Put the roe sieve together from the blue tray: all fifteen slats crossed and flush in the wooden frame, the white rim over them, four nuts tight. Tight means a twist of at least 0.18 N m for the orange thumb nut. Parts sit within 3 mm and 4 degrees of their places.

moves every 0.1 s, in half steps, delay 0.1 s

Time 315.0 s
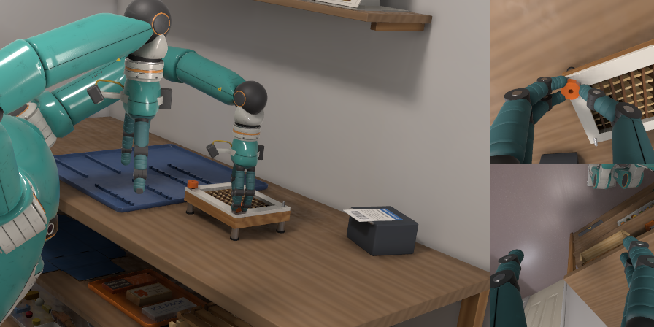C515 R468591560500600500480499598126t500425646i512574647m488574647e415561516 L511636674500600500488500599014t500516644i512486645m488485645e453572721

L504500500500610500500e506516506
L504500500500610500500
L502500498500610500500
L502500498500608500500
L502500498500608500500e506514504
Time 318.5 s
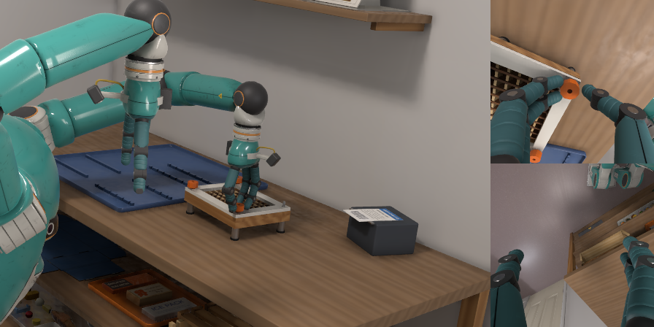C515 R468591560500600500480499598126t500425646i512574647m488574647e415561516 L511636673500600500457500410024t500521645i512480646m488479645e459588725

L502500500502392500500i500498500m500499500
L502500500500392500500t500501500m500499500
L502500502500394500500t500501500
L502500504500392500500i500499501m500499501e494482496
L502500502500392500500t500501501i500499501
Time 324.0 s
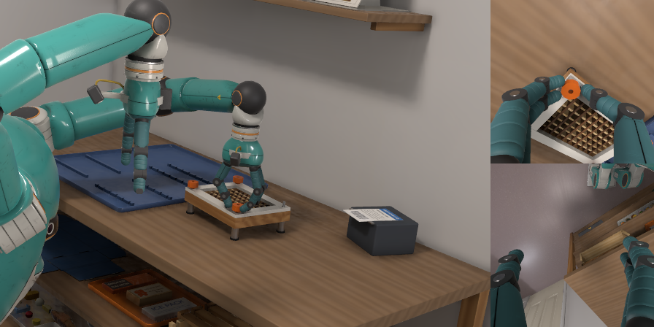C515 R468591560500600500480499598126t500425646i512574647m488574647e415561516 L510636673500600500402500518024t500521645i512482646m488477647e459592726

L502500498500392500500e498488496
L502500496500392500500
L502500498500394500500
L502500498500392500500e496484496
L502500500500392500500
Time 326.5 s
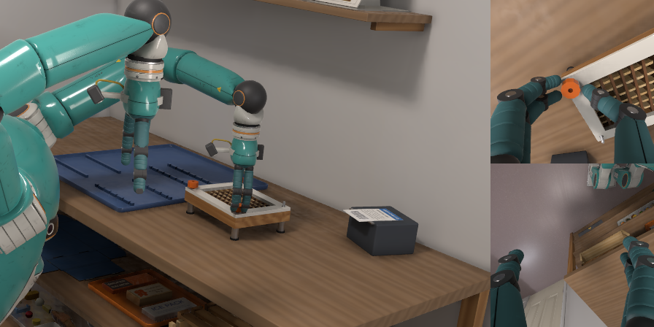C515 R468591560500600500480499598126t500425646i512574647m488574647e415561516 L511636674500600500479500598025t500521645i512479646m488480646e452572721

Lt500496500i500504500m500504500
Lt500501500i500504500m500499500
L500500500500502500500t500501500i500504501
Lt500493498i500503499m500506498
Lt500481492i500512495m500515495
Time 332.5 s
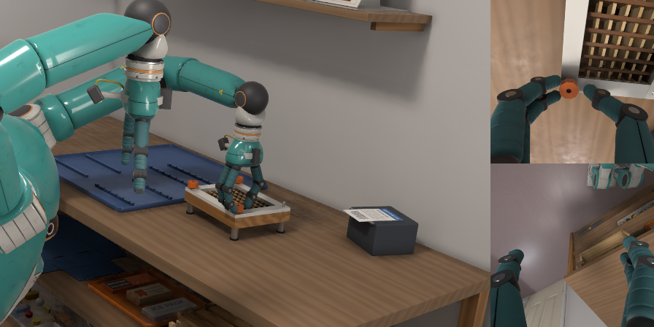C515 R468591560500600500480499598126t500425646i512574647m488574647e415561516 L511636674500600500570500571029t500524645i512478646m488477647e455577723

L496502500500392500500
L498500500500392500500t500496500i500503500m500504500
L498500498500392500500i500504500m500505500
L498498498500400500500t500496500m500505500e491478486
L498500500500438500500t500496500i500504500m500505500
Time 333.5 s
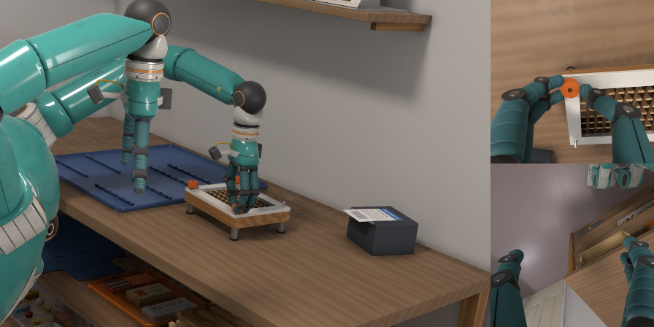C515 R468591560500600500480499598126t500425646i512574647m488574647e415561516 L510636674500600500451500587018t500517645i512482646m488482647e452570720

L500498500500508500500i500524489
L502498500500546500500t500471483i500525489m500526488
L502498500500586500500
L502498502500604500500
L502498502500608500500
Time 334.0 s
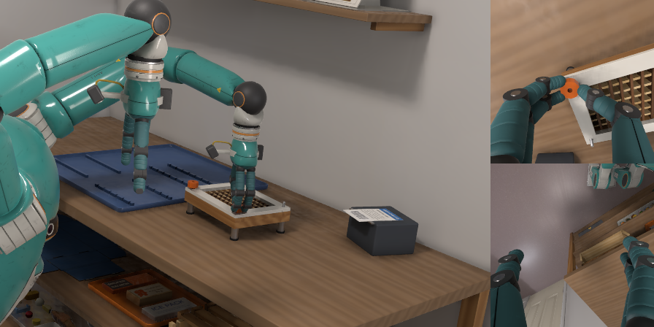C515 R468591560500600500480499598126t500425646i512574647m488574647e415561516 L511636674500600500483500599014t500515644i512484646m488484646e453572721

L504500500500608500500e508514504
L504500500500608500500
L502498500500608500500
L502500500500608500500
L502500500502610500500
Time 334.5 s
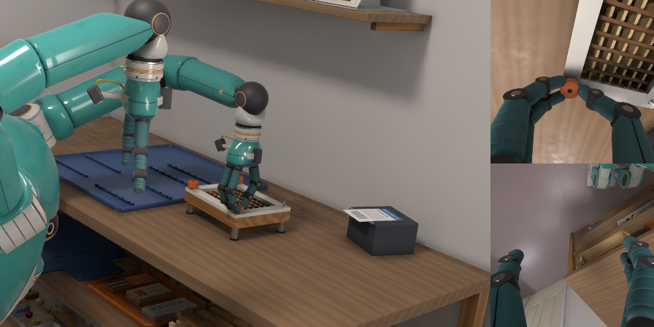C515 R468591560500600500480499598126t500425646i512574647m488574647e415561516 L511636674500600499575501566014t500515644i512484646m488484646e455578723

L502498498500608500500
L500500498500608500500e504512502
L500500498500608498500
L500498498500608498500
L500498498500608500500
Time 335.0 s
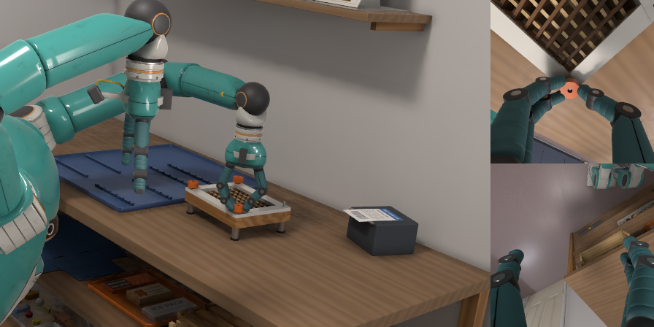C515 R468591560500600501480499598126t500425646i512574647m488574647e415562516 L512636673500600500595500470014t500515644i512484646m488484646e457582724

L498500498500610500500e504510502
L498500498500610500500
L498498498498608500500
L498500498498608500500
L498500498500608500500
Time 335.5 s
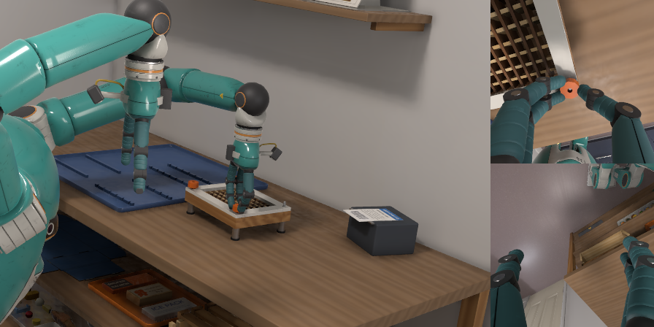C515 R468591560500600500480499598126t500425646i512574647m488574647e415561516 L511636673500600500524500403014t500515644i512484646m488484646e458586725

L496500498500610500500e502508502
L496500500498610500500
L498498500498608500500
L498498500500608500500
L498500500500608500500e502508502
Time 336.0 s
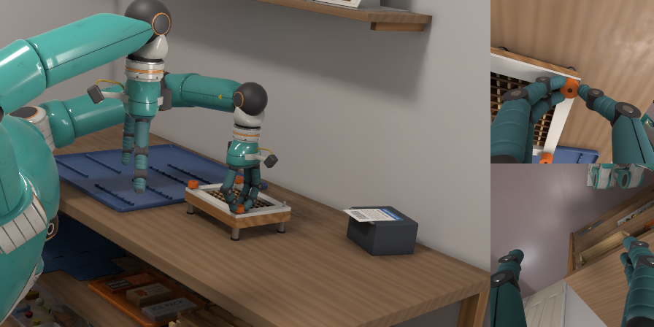C515 R468591560500600500480499598126t500425646i512574647m488574647e415561516 L511636673500600500429500429014t500515644i512484646m488484646e459590726

L498500500498610500500
L498500500498610502500t500478489i500519492m500520492
L498500500500608502500t500492497i500507498m500507498
L498500500500600500500t500501500i500499500m500499500
L498500500500560500500t500502500i500498500m500498500
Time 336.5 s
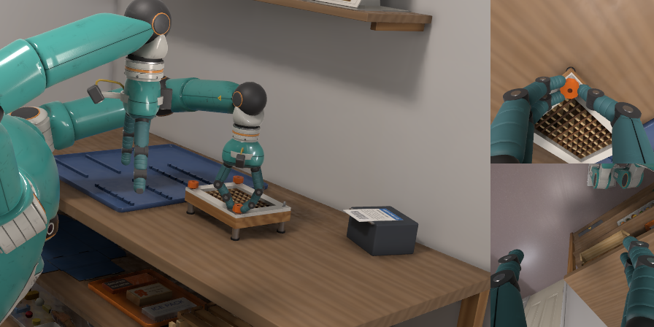C515 R468591560500600500480499598126t500425646i512574647m488574647e415561516 L510636674500600500403500524015t500516644i512483646m488484646e460593727

L498500498500512502500t500502500i500497500m500497500
L500500498500456502500t500503500i500497500m500497500e498486496
L500500498500414500500t500503500
L500500498500396500500m500498500
L500502498500396500500
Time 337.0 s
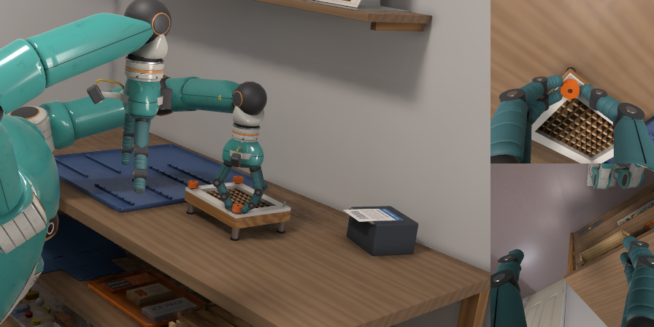C515 R468591560500600500480499598126t500425646i512574647m488574647e415561516 L510636673500600500401500517024t500520645i512479646m488479647e459592726

L502500498502394500500t500501500
L502500498502394500500t500502500i500499500
L502500498500392500500e496484496
L502500500500394500500t500502500i500499500
L504498500500394500500t500502501m500499500
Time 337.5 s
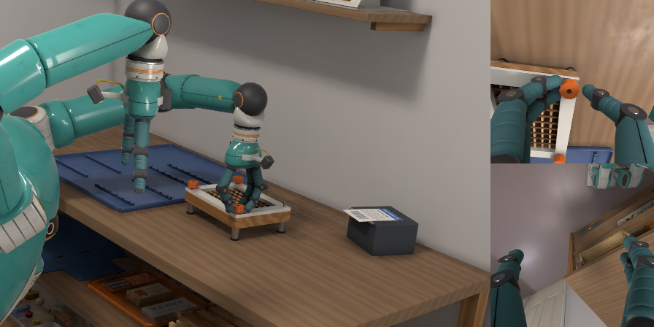C515 R468591560500600500480499598126t500425646i512574647m488574647e415561516 L511637673500600500432500427027t500522645i512478646m488478647e459589725

L504500500500394498500
L502500500500394500500
L502500502500394500500e496482496
L502500502500394500500
L502498502500394500500
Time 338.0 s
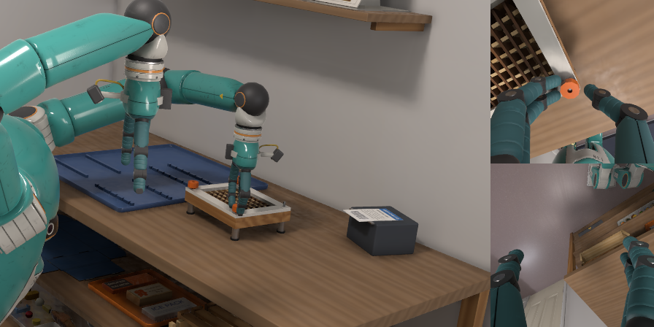C515 R468591560500600500480499598126t500425646i512574647m488574647e415561516 L511637673500600500526500403030t500524646i512478646m488477647e458586725

L502500502500394500500
L502500502500394500500
L500500502500394500500e494482496
L500500504502394500500
L498500502502394500500
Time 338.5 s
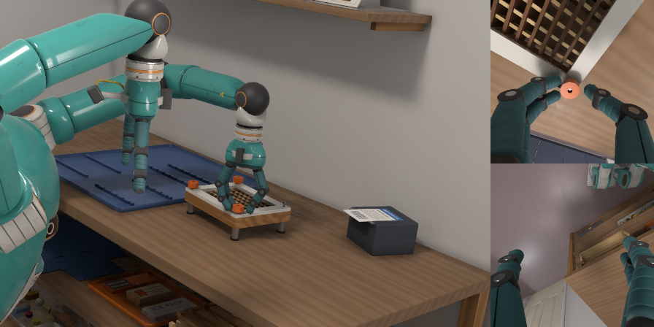C515 R468591560500600500480499598126t500425646i512574647m488574647e415561516 L512636673500600499595500470030t500524646i512478646m488477647e457582724

L498500502500394500500
L498500502500394500500e492482496
L498500502500394500500
L498500502500394500500
L498500500500394500500t500495500i500504500m500505500
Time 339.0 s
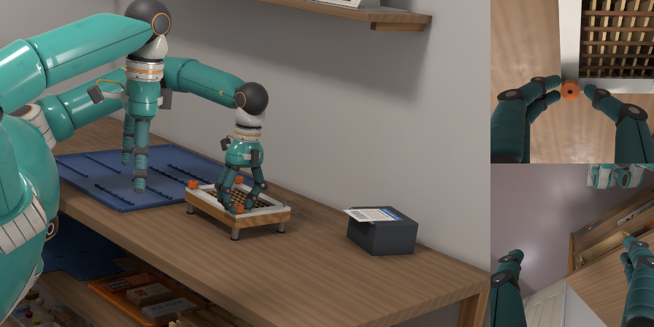C515 R468591560500600500480499598126t500425646i512574647m488574647e415561516 L511636674500600500576500565030t500524646i512478646m488477647e455578723

L498500500500394500500t500494500m500506500e492478492
L496500500500402500500t500494500i500505500m500506500
L498498500500440500500t500494500i500505500m500506500
Lt500494500i500505500m500501499
Lt500499499i500505500
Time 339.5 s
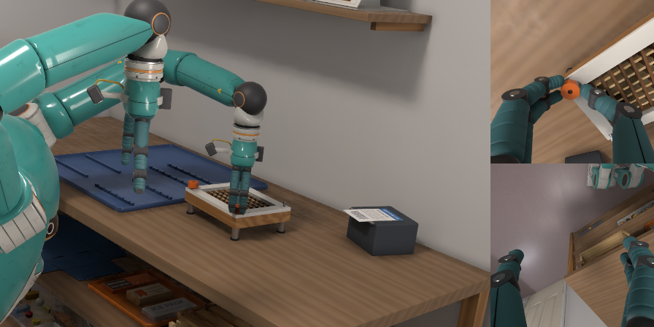C515 R468591560500600500480499598126t500425646i512574647m488574647e415561516 L511636674500600500502500600020t500518646i512482646m488481648e453573722

Lt500487495i500508497m500512496
Lt500478489i500516493m500521492
Lt500476488i500517492m500522492
L500500500500508500500t500476488i500517493
L502500500500542500500i500516493
L502500500500580500500
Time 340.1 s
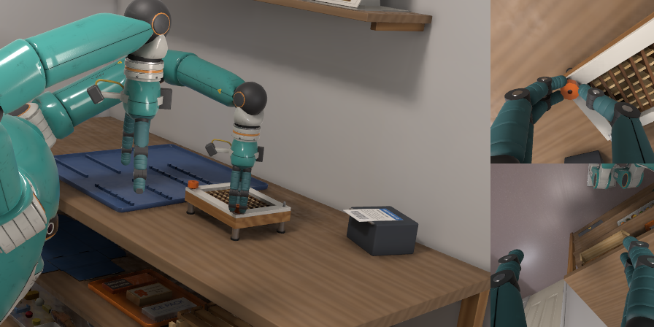C515 R468591560500600500480499598126t500425646i512574647m488574647e415561516 L511636674500600500507500600015t500516645i512485646m488482647e453574722

L504498500500598500500
L504498500500602500500
L502500498500604500500t500475488i500517493m500522491e506512502
L502500498500604500500t500472485i500520491m500524489
L502500496500602500500t500470483i500522490m500527488
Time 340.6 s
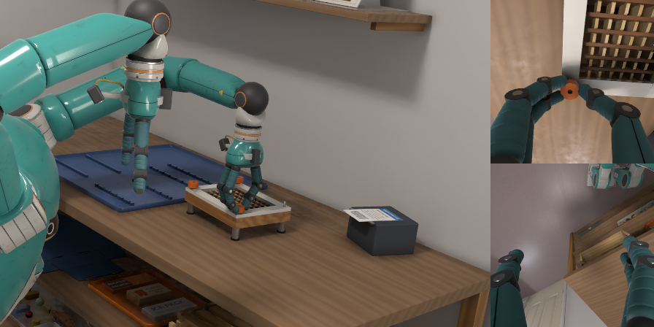C515 R468591560500600500480499598126t500425646i512574647m488574647e415561516 L512636674500600500584500554015t500516645i512485646m488482647e455578724

L500500496500602500500t500468481i500523489m500528487
L500500496500602500500
L500498496500602500500e506512500
L498498496500604500500
L498498496500602500500
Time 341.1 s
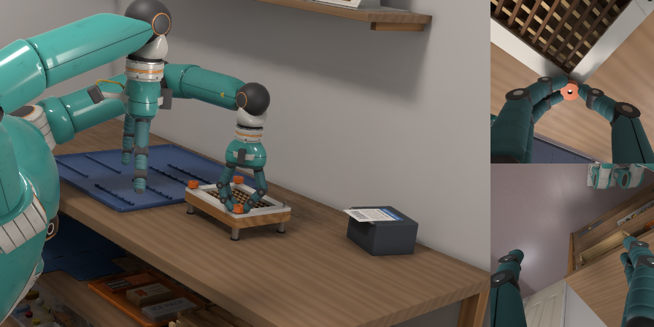C515 R468591560500600500480499598126t500425646i512574647m488574647e415561516 L512637674500600500592500462014t500515645i512486646m488482647e457583724

L498498496500604500500t500472484i500519491m500526489
L498498496498602500500t500469482i500521490m500528487e502508502
L498500498498600500500
L498498498500602500500
L498498500500602498500t500471484i500519491m500527488
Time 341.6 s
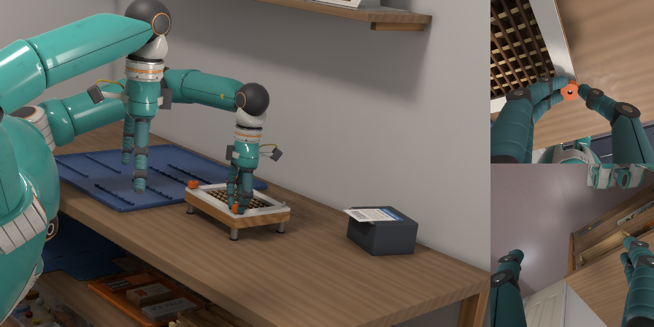C515 R468591560500600500480499598126t500425646i512574647m488574647e415561516 L511637673499600500520500402014t500515645i512487646m488482647e458586725

L498500500498602498500t500476488i500515493m500522491
L496500502500602500500t500477489i500514494e500506504
L496498502500602500500t500474487i500516493m500524490
L498500502500602500500t500471484i500519491m500526488
L498500504500602500500t500472484m500525489
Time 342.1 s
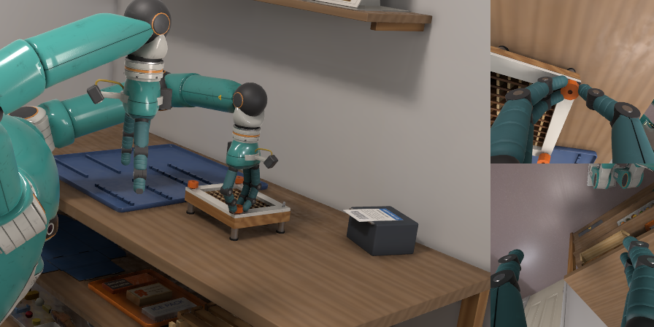C515 R468591560500600501480499598126t500425646i512574647m488574647e415561516 L511637673500600500431500428014t500516645i512486646m488483647e459589725

L498500504500604500500t500475487i500516493m500522491
L498500504500602500500t500473485i500519491m500523490e500506504
L500500504500602500500t500470483i500522490m500525489
L500500502500596502500t500469481i500525488m500525488
L500500500500560502500t500469482m500524489
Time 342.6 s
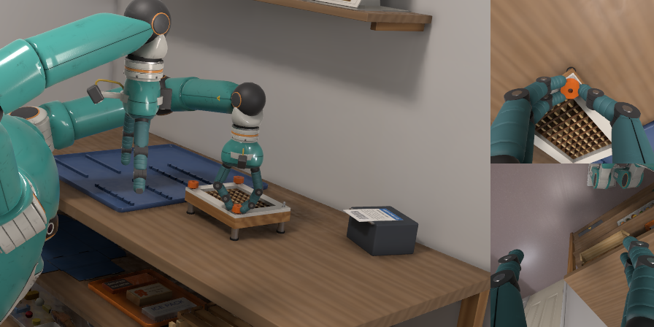C515 R468591560500600500480499598126t500425646i512574647m488574647e415561516 L510637674501600500401500515014t500516645i512484646m488485646e459592727

L500500500500522500500
L500500500500506500500
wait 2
Lt500476488i500520492m500518493
Lt500491497i500507498m500506498
Lt500501500i500499500m500499500
Lt500502500i500498500m500498500
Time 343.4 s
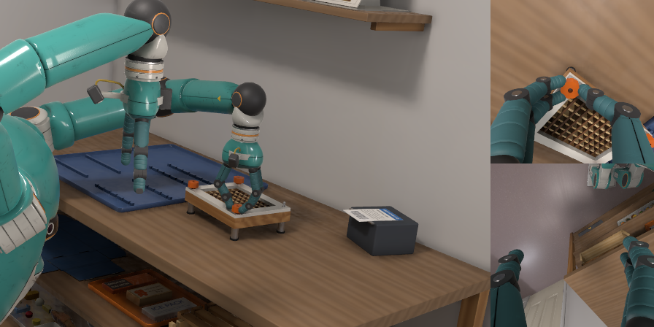C515 R468591560500600500480499598126t500425646i512574647m488574647e415561516 L510637674500600500405500532015t500516645i512484646m488485647e460593727

L500500498t500503500i500498500m500497500
Lt500503500i500497500m500496500
Lt500508500i500493500m500491500
Li500494500m500491500
Lt500505500i500496500m500495500
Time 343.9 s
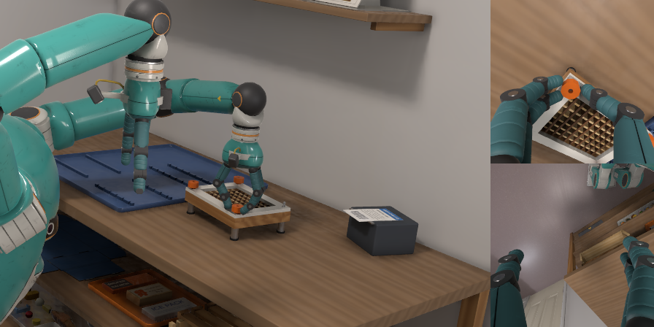C515 R468591560500600500480499598126t500425646i512574647m488574647e415561516 L510637673500600500405500532025t500522646i512479647m488479647e460593726

Lm500499500
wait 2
L500498500
L500494500
L500488500
L500474502
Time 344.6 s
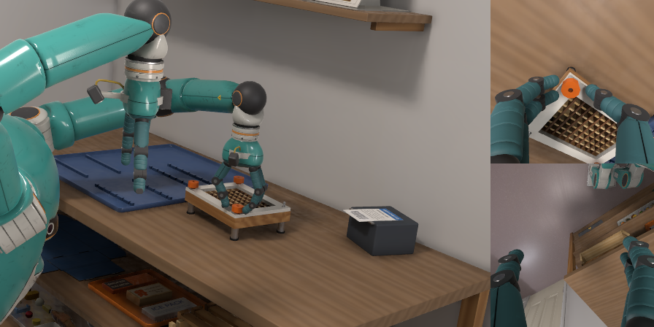C515 R468591560500600500480499598126t500425646i512574647m488574647e415561516 L510636673500600500405500532034t500526646i512475647m488475647e460593726

L498462506500498500500
L489464521500486500500
L480478543500470500500
L470492568500452500500e459492556
L461502588500438500500e444492571
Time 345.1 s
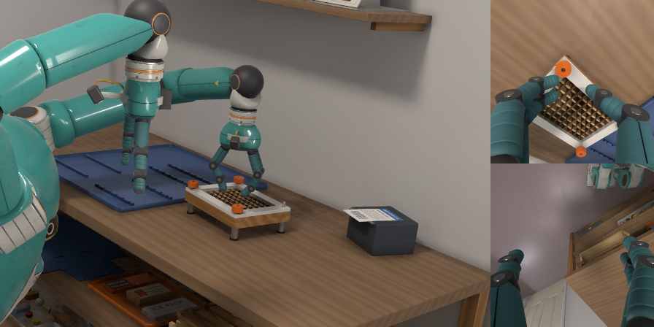C515 R468591560500600501480499598126t500425646i512574647m488574647e415561516 L507628680500600500401500517034t500526646i512475647m488475647e457590729

L456504597500432500500
L456504599500432500500
L456506597500432502500
L457504595500434502500
L457504595500438502500
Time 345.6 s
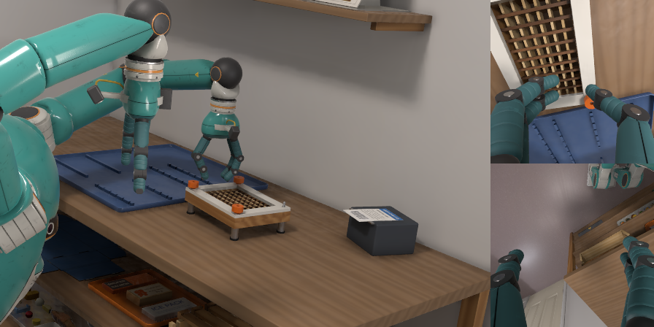C515 R468591560500600501480499598126t500425646i512574647m488574647e415561516 L495629706500600500411500455034t500526646i512475647m488475647e439589749

L456506597500440500500e422498545
L457506595502440500500
L459506591502438500500
L459508593500432502500
L459510593500428502500
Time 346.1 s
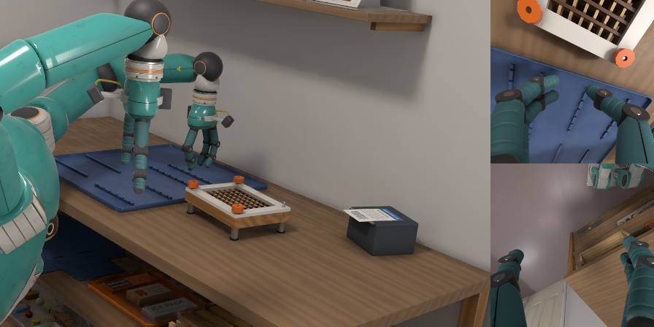C515 R468591560500600501480499598126t500425646i512574647m488574647e415561516 L484631732500600500451500413034t500526646i512475647m488475647e419590760

L457510595500428500500
L457510595502430500500
L457508595502432500500
L458510597500434500500
L458510597500434500500
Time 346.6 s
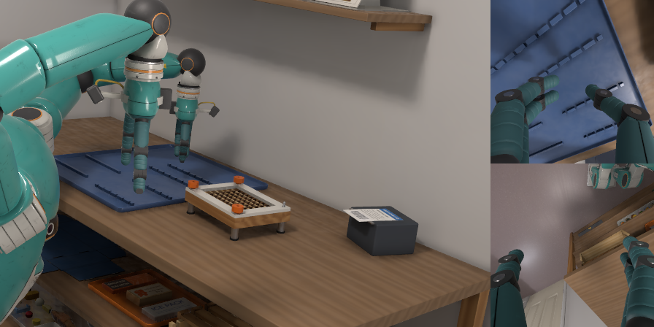C515 R468591560500600501480499598126t500425646i512574647m488574647e415561516 L472634758500600500517500401034t500526646i512475647m488475647e401593765

L457510595502434502500
L457508595502434500500
L456510597502432500500
L456510597502432500500
L458510597502434500500
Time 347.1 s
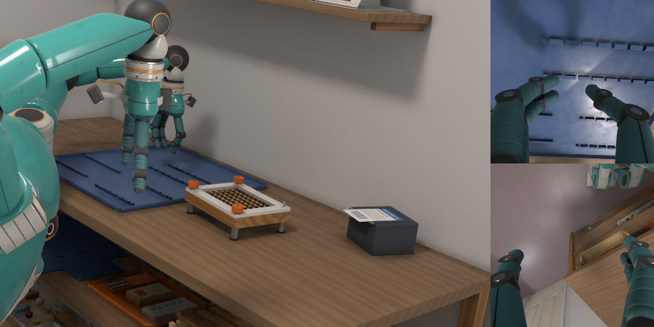C515 R468591560500600501480499598126t500425646i512574647m488574647e415561516 L460637785500600500573500431034t500526646i512475647m488475647e390594766

L457510595500434500500
L456510597500432500500
L457510595502434500500
L459510593502434502500
L461508588502436502500
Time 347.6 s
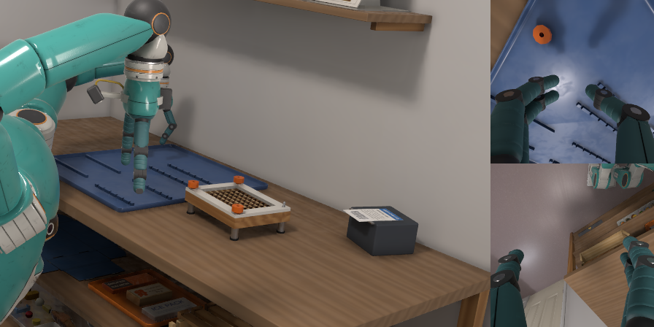C515 R468591560500600501480499598126t500425646i512574647m488574647e415561516 L448639812500600499599500489034t500526646i512475647m488475647e390595766

L464508578502444500500
L475514554502462500500
L490520529502482502500
L497514512
L500504502502500500500
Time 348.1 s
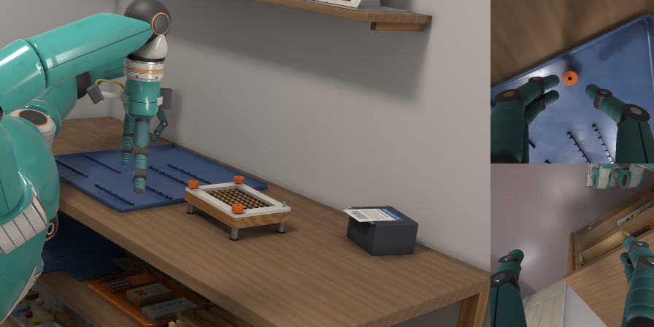C515 R468591560500600501480499598126t500425646i512574647m488574647e415561516 L442643827500600499597500525034t500526646i512475647m488475647e399597767

hold
L500500500
L500502502
L498516500
L496532500
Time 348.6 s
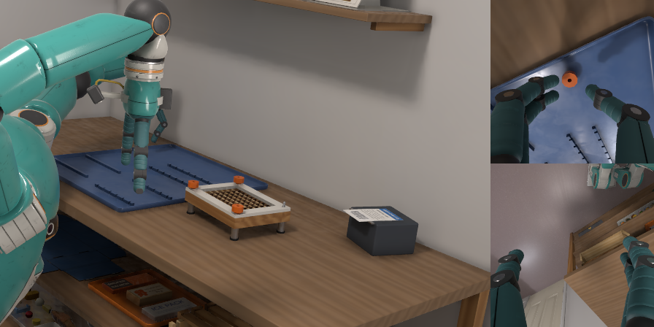C515 R468591560500600500480499598126t500425646i512574647m488574647e415561516 L442644827500600500597500525034t500526646i512475647m488475647e399597767

L496536502
L498534502
L500520500
hold
L500500500
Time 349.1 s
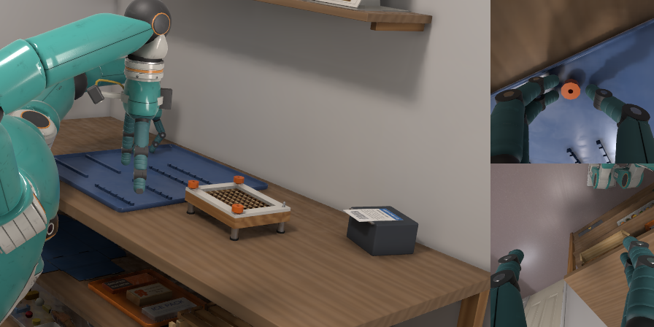C515 R468591560500600500480499598126t500425646i512574647m488574647e415561516 L441651827500600500597500525034t500526646i512475647m488475647e396598767

hold
Lt500496500i500504500m500505500
Lt500495500i500505500
Lt500495500i500505500m500506500
Lt500495500i500505500m500506500
Lt500495500i500505500m500506500
Lt500495500i500505500m500506500
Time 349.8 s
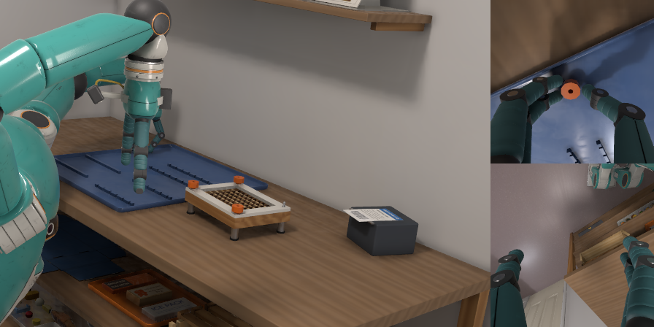C515 R468591560500600500480499598126t500425646i512574647m488574647e415561516 L441652827500600500597500525023t500521646i512480647m488481647e396598767

Lt500500499i500505500m500501500
Lt500494498i500504499m500506498
Lt500481492i500513495m500515494
Lt500470485i500521490m500523489
Lt500476489i500516493m500519492
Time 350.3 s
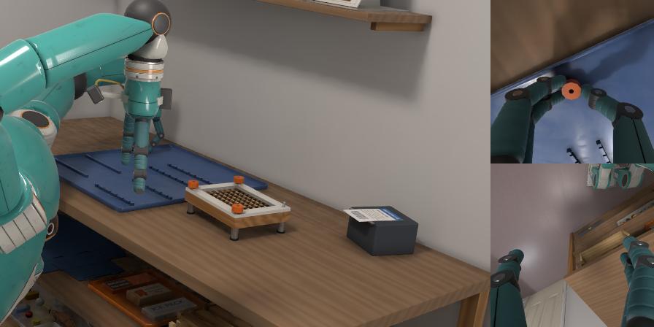C515 R468591560500600500480499598126t500425646i512574647m488574647e415561516 L441651827500600500597500525017t500518645i512485647m488483647e396598767

Li500516493m500520491
Lt500478489i500516493m500521491
hold
Lt500477488i500516493m500522490
Lt500476488m500523490
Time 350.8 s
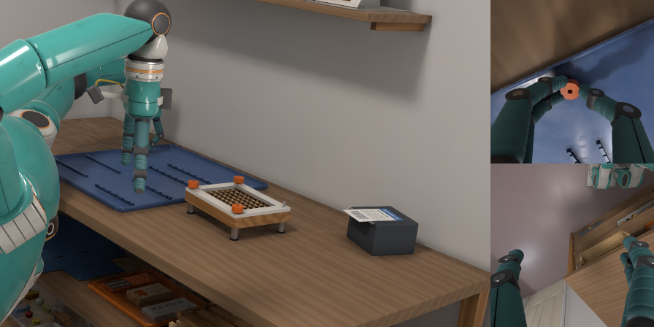C515 R468591560500600500480499598126t500425646i512574647m488574647e415561516 L441652827500600500597500525014t500516645i512486645m488484647e396598767

Li500517492
Lt500475487i500518492m500524489
Li500519492
L500496500t500474485i500520491
L500478500t500473485m500525488
